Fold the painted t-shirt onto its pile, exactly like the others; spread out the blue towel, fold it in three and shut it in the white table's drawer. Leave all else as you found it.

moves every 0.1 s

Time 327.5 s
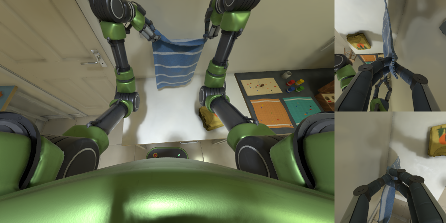C566 R549586393501595531529529409000t500493644i512505646m488498644e555617325 L488586390561576520490483598000t500509645i512496648m488495647e452622320 E500566

R490500505501500500500 L490500504
R486500508 L486501507
R481501511502499500500 L480502511501500500500
R477503513 L477503513
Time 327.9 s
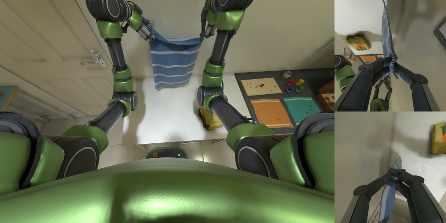C566 R545587396500595532529530409000t500493644i512505646m488498644e553617325 L483587392561576520490483598000t500509645i512496648m488495647e450622320 E500566

R476504515502499500500 L476504514502499499500
R476505515503499500500 L476505515
R480505515 L479506514
R483506514503500500500 L482506514
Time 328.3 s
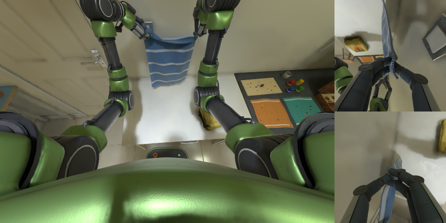C566 R538588401500594534530532410000t500493644i512505646m488498644e549617325 L476589397562576521489482598000t500509645i512496648m488495647e445622320 E500566

R487506513503500500500 L487506512501499500500
R491507512 L491506512502499500500
R495507511502499500500 L495507511
R498508511 L498508511
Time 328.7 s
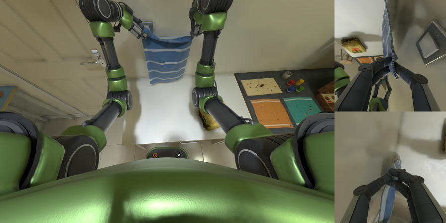C566 R535591405500593536530534411000t500493644i512505646m488498644e547617324 L473591401562575523488480597000t500509645i512496648m488495647e443622320 E500566

R499509511502499500500 L499510511501500500500
R500510511 L500511510
R500512509 L500512509501500500500
R500512507501499499500 L500512507
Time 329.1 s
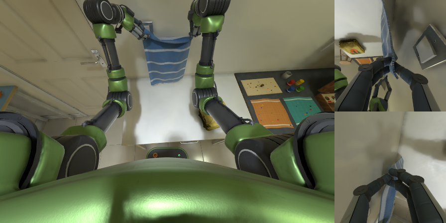C566 R535594409500593537531535412000t500493644i512505646m488498644e547619323 L473595405562575523488480597000t500509645i512496648m488495647e443622320 E500566

R500513503 L500513504
R500514500 L500514500501500500500
R501516493499500500500 L500516493
R501518486498500500500 L501518486501500500500
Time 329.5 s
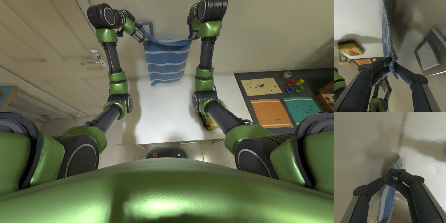C566 R535599409500593537532535412000t500493644i512505646m488498644e547621321 L473600405562575524488479597000t500509645i512496648m488495647e443625317 E500566

R502519478497500500500 L501519478
R502521473496500500500 L502520472
R502523469496500500500 L502522469
R502524468496500500500 L502524467
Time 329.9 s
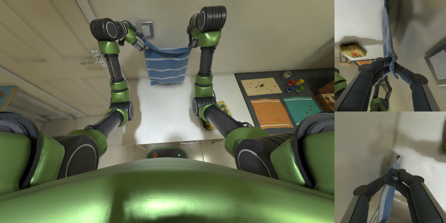C566 R535606401500594533532531411000t500493644i512505646m488498644e548627316 L474606397562575524488478597000t500509645i512496648m488495647e444632310 E500566

R502525468496500500500 L502525468
R502525469496500500500 L502525468
R502526469 L502526469499500501500
R502528469496499500500 L502527468
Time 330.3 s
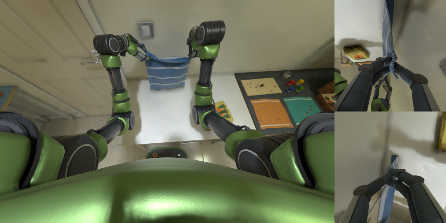C566 R536614392500595530532528409000t500493644i512505646m488498644e549634308 L474615388562575524488479597000t500509645i512496648m488495647e444640300 E500566

R502529468496499500500 L503529468
R502530467496499500500 L503530467499500500500
R502531466496500500500 L502531466498500500500
R502532466496500500500 L502532465
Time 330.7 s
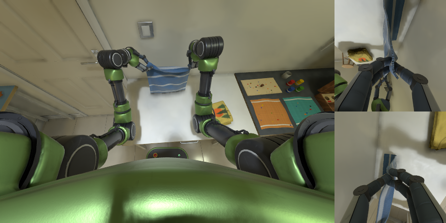C566 R536624382500597526533524409000t500493644i512505646m488498644e550641299 L475624378561575523488480597000t500509645i512496648m488495647e445646288 E500566

R502532465496500500500 L502532465
R502532465496500500500 L502533464499500500500
R502532465496499500500 L502532464
R503532465 L502532464498500501500
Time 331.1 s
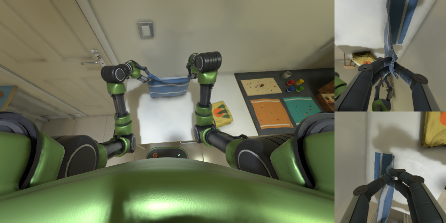C566 R537635371500598522533521408000t500493644i512505646m488498644e551647287 L476635367561576523487481597000t500509645i512496648m488495647e446651273 E500566

R503533465496499500500 L502532465
R502532466496500500500 L502532466
R502531467496500500500 L502532467499499500500
R502531467496500500500 L502530467
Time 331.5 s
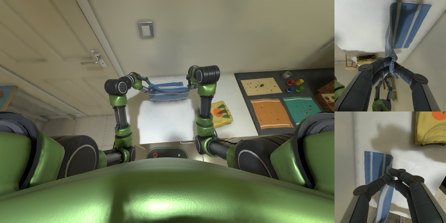C566 R538645361500598518533517407000t500493644i512505646m488498644e553652274 L476645357561576522487482598000t500509645i512496648m488495647e446654258 E500566

R502529468 L502529468
R502529469497500500500 L502528468499500501500
R502528470497499500500 L502528469
R502527470 L502528470499499501500
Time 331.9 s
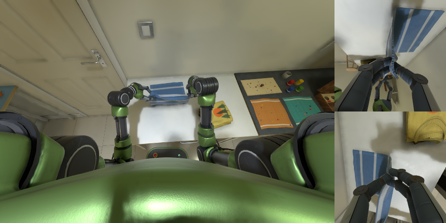C566 R538654351500599515534514407000t500493644i512505646m488498644e555654261 L477654347560577521487483598000t500509645i512496648m488495647e447654243 E500566

R502527470498499500500 L502527470
R502526471498500500500 L502526471499499500500
R502526471498500500500 L501525471
R501526472497500500500 L501525471499499501500
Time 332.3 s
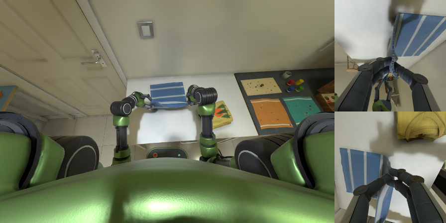C566 R539663343500599513534512407000t500493644i512505646m488498644e557655248 L477663339560577521486484598000t500509645i512496648m488495647e447652230 E500566

R501526472 L501526471
R501525472498500500500 L502526472499499501500
R502524472498500500500 L502525472
R502524472498499500500 L502524472
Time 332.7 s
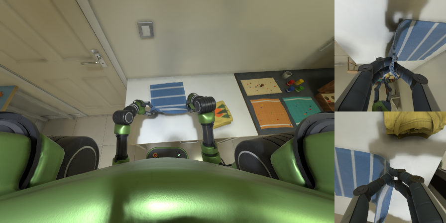C566 R539671334500599510534509406000t500493644i512505646m488498644e560653237 L478671330559578521485485598000t500509645i512496648m488495647e446649218 E500566

R502524473498499500500 L502524472499499501500
R502524474498499500500 L501524473
R501523475497500500500 L501524474
R501522476 L501523476
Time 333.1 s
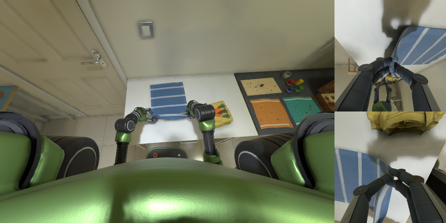C566 R540678326500600508535507407000t500493644i512505646m488498644e562651226 L478678322558579521484485598000t500509645i512496648m488495647e445645208 E500566

R501520479498500500500 L501520478499499500500
R501517482 L501516482
R501512486499500500500 L501511486
R501508491499500500500 L501508491
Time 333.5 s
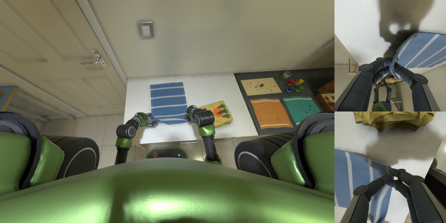C565 R540683321500600506535506406000t500493644i512505646m488498644e564649219 L479683317558579521484486598000t500509645i512496648m488495647e443641202 E500566

hold
R500502498 L500502498
L500501499
hold
hold
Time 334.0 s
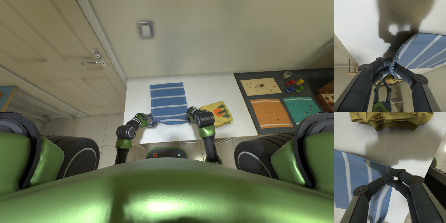C565 R540684320500600506535505406000t500493644i512505646m488498644e564648218 L479684316558579521484486598000t500509645i512496648m488495647e443641201 E500566

hold
hold
hold
R501501501
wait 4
R500502499 L500502498500500501500
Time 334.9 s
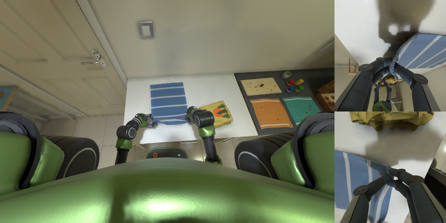C565 R541685320500600505535505406000t500493644i512505646m488498644e564648218 L479684316558579521484486598000t500509645i512496648m488495647e443641201 E500566

R500505497499500500500 L500504495
R501511493 L500509490
R501516490498500500500 L501514486
R502520487498500500500 L501518482500499501500
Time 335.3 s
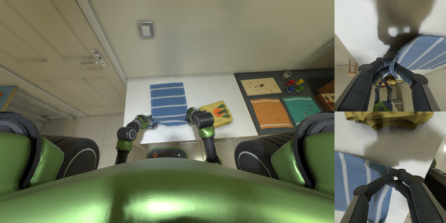C566 R541687318500600504535504406000t500493644i512505646m488498644e564648217 L479687313557579521484486598000t500509645i512496648m488495647e442639199 E500566

R502523487498500500500 L501521481
R502523488498500500500 L501521482499499502500
R501523489498500500500 L501520484
R501521491 L501518486499499502500
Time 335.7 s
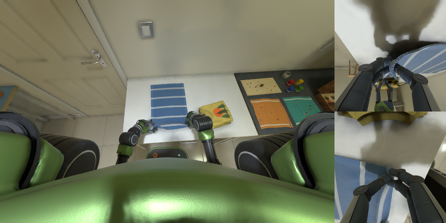C565 R541694315500600502535502406000t500493644i512505646m488498644e565646213 L479693308556580521483486598000t500509645i512497648m488495647e438636195 E500566

R501519492 L501516488500499502500
R501516494499500500500 L501513491500499502500
R501513495 L501510493500499502500
R500510497499500500500 L501507496
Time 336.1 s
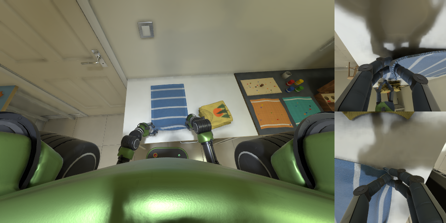C565 R541699313500600501535501406000t500493644i512505646m488498644e565645211 L480697305554581521482486597000t500509645i512497648m488495647e433635194 E500566

L501505498
hold
L500501500
hold
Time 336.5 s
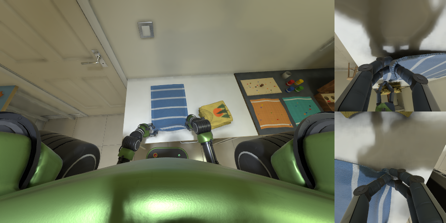C565 R541701312500600501535501406000t500494644i512506647m488497643e565645211 L480699304553582521482486597000t500509645i512497648m488495647e431635195 E500566

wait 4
L500500501
hold
hold
hold
R501502500498500499500
R501501500497499499500
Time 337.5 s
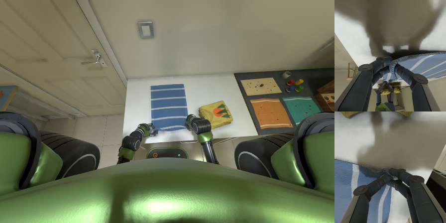C565 R541701312500600500535500406000t500493644i512506647m488497643e565645211 L480699304553582521482486597000t500509645i512497648m488495647e432635195 E500566

R501498501494499499500
R501494501492498498500
R501491501489498497500
R500489502487497497500
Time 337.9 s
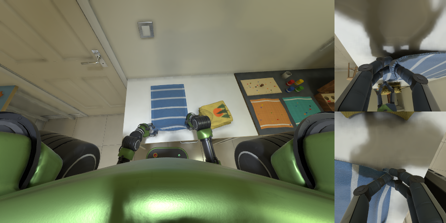C565 R542699312502600492537491407000t500493644i512506647m488497643e564647216 L480699304553582521482486597000t500509645i512497648m488495647e432635194 E500566

R500490503483497496500
R500491503480497496500
R499492504477498495500
R499494503476498495500
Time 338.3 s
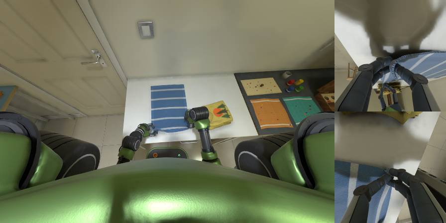C565 R542696313507595471538470413000t500494644i512506647m488497644e562652228 L480699304553582521482486597000t500509645i512497648m488495647e432635194 E500566

R499495503478498495500
R500496502480498495500
R500497502485499496500
R500498501489499497500
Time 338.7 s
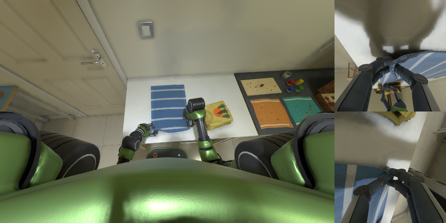C566 R542695313513587452538451421000t500494644i512506647m488497644e559654242 L480699304553582521482486597000t500509645i512497648m488495647e432635194 E500566

hold
hold
R500499500499500500500
hold
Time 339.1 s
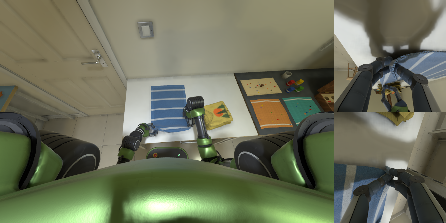C566 R542695313514585449538448424000t500494644i512506647m488497644e558654245 L480699304553582521482486597000t500509645i512497648m488495647e432635194 E500566

hold
hold
R501502500
R501503501501500500500
R501506503502500501500
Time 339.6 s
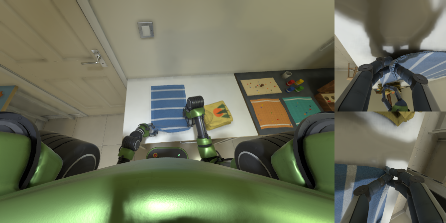C566 R542695313514585449538448423000t500494644i512506647m488497644e558654245 L480699304553582521482486597000t500509645i512497648m488495647e432635194 E500566

R500508505503500501500
R500509506503500501500
R500510506505500501500
R500509504510501502500
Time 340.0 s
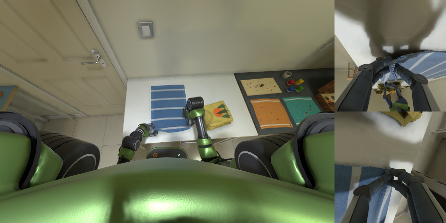C566 R542698315513587452538451422000t500494644i512506647m488498644e558654245 L480699304553582521482486597000t500509645i512497648m488495647e432635194 E500566

R501508501515501503500
R501506499520501504500
R501504498522502505500
R501503498522502505500
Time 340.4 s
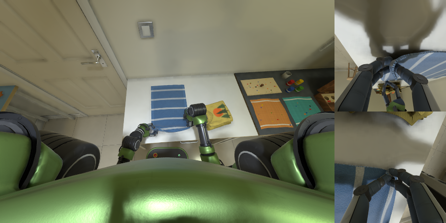C565 R542700316508595471539470413000t500494644i512506647m488498644e560653235 L480699304553582521482486597000t500509645i512497648m488495647e432635194 E500566

R501502498520502505500
R500501498515501504500
R500501499511501503500
hold
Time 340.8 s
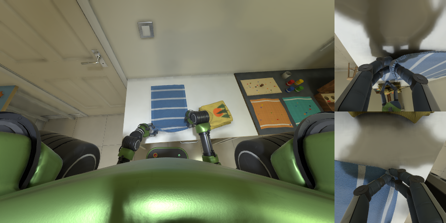C565 R542701316503599487538486409000t500494644i512506647m488498644e562650224 L480699304553582521482486597000t500509645i512497648m488495647e432635195 E500566

R500501500
R500501500501500500500
hold
hold
R500502499502500500500t500524486i500479489m500488493 L500500500499500501500i500523487m500522488
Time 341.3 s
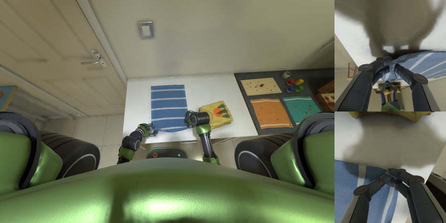C565 R542701316503599489538488408000t500494644i512506647m488498644e563650222 L480699304553582521482486597000t500509645i512497648m488495647e432635194 E500566

R501502498505500501500t500514491i500488493m500497497 L500500499t500483490i500512492m500512492
R501503497507501502500t500495499i500506499m500514502 L500500499498499501500t500503498i500492498m500493498
R501503497508501502500t500481501i500518500m500522502 L500500497498499501500t500518500i500482499m500481499
R501502496508501502500t500478502i500520500m500521502 L500499497498499501500t500521501i500478499m500478500
